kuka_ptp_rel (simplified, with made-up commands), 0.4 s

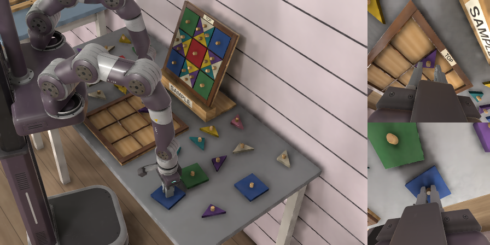R joints 39 53 27 92 1 8 -47, 340 -419 26, 0 0 -100, 12 -99 0, 13. L joints -26 44 34 88 -1 15 85, 400 27 62, 0 1 -100, 85 -53 0, 32. Torso joints 822. Base. Camera 29 -1441 1389, 24 68 -69, 95 -33 1

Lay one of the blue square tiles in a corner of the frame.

R: PTP_REL {A1 -0.68, A2 -5.01, A3 -0.21, A4 3.66, A5 -0.33, A6 1.53, A7 1.00}
R: GRIP(0.0)
L: PTP_REL {A1 1.03, A2 -1.95, A3 0.23, A4 1.67, A5 0.93, A6 0.04, A7 -2.42}
